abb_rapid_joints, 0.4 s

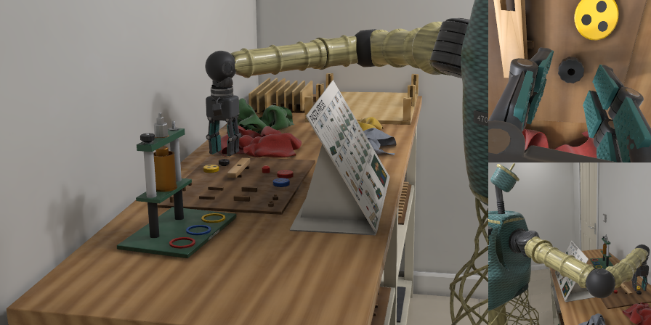R joints 112 104 67 106 -97 -89 -34, 468 -773 62, 0 0 -100, 60 -80 1, 45. Torso joints 677. Base. Camera 1359 1244 643, -41 -87 -27, -90 44 -4
MoveAbsJ [112.0,104.4,66.6,106.1,-97.2,-89.4,-34.0], vmax, fine, tool0;
g_MoveTo 44.6;
Set_torso [676.7];
Set_base [0.0,0.0,0.0];

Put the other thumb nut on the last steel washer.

MoveAbsJ [111.9,104.1,66.1,105.6,-97.1,-88.7,-34.3], vmax, fine, tool0;
Set_base [0.2,0.1,0.0];
